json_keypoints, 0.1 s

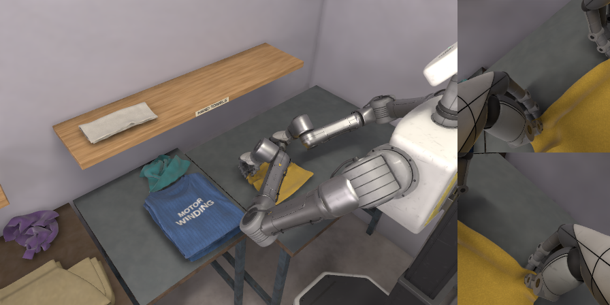R 644 -82 26, -9 -1 -100, 99 10 -9, 0, tips 18 46 132, 24 63 135, 7 62 135, -11 58 132. L 627 97 29, -9 0 -100, -100 4 9, 0, tips 18 -47 132, 24 -63 135, 6 -63 135, -11 -57 132. Base. Camera -146 858 1139, 57 -47 -67, -63 -77 0
{"right": {"points": [654.6, -80.7, 145.3, 633.8, -82.7, 26.7, 653.8, -80.7, 24.9], "thumb": [18.0, 46.1, 131.9], "index": [24.1, 62.7, 135.1], "middle": [6.6, 62.3, 134.9], "ring": [-11.1, 57.6, 131.7]}, "left": {"points": [637.6, 97.6, 148.9, 616.7, 97.7, 30.4, 636.6, 97.0, 28.5], "thumb": [18.2, -47.4, 131.7], "index": [24.2, -63.1, 135.1], "middle": [6.4, -62.6, 135.4], "ring": [-11.2, -57.4, 131.7]}, "base": [0.0, 0.0, 0.000]}

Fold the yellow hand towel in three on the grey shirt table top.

{"right": {"points": [654.1, -80.5, 146.2, 633.4, -82.4, 27.6, 653.2, -80.5, 25.8], "thumb": [19.0, 60.8, 125.9], "index": [22.7, 50.7, 130.7], "middle": [6.1, 57.0, 132.7], "ring": [-11.1, 58.4, 131.7]}, "left": {"points": [637.4, 97.6, 149.4, 616.5, 97.8, 30.8, 636.4, 97.0, 29.0], "thumb": [19.2, -61.5, 125.7], "index": [22.5, -50.2, 130.1], "middle": [6.0, -56.1, 133.0], "ring": [-11.2, -58.0, 131.6]}, "base": [0.0, -0.2, 0.000]}
